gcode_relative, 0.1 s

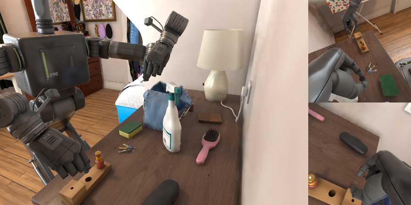R 526 -222 117, -6 25 -97, 97 23 0, 15, tips 15 26 124, 15 68 126, 6 43 74, -10 40 66, -21 39 60. L 478 131 275, -39 1 -92, -24 97 11, 4, tips 15 -33 124, 16 -57 126, 6 -45 62, -10 -42 56, -22 -41 51. Base. Camera 925 -401 472, -56 72 -40, 79 61 -2

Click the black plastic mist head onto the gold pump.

T1 G91 G1 X0.0 Y0.0 Z0.0 A0.0 B0.0 C0.0 S15.7
T2 G91 G1 X-1.6 Y-20.7 Z-9.1 A-0.8 B0.6 C-0.4 S0.0
